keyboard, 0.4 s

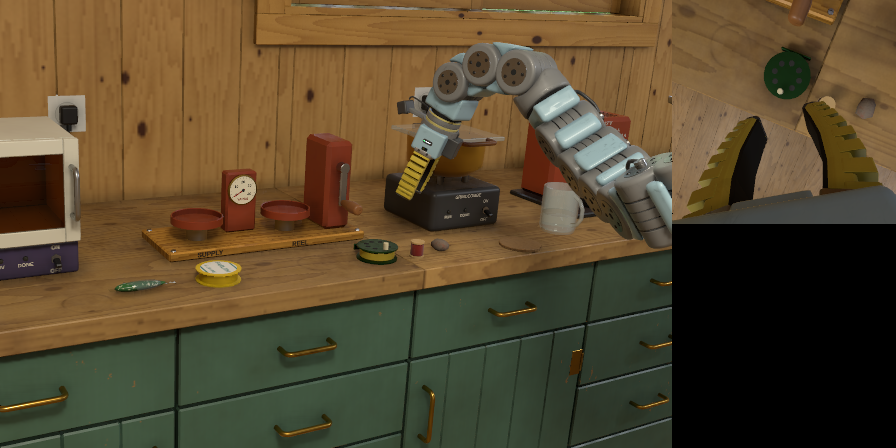R 161 403 1592, -31 94 16, 41 -2 91, 40. Camera 550, 2 29 96, 100 -6 0

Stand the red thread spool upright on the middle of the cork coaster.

> d49 f33 w37 e3 j3 x1
